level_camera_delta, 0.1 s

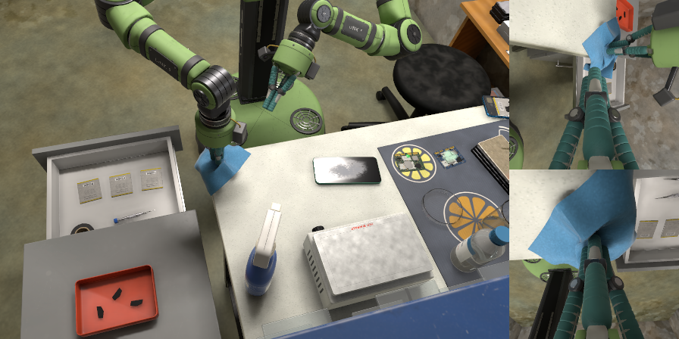R -45 776 494, 0 100 -2, -73 -1 -68, 6. L 72 706 594, -42 57 -71, -29 -82 -49, 2. Camera 1051, 5 86 51, 100 -5 0

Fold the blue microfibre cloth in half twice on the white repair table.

R501502497500500500517 L500500500500500500498
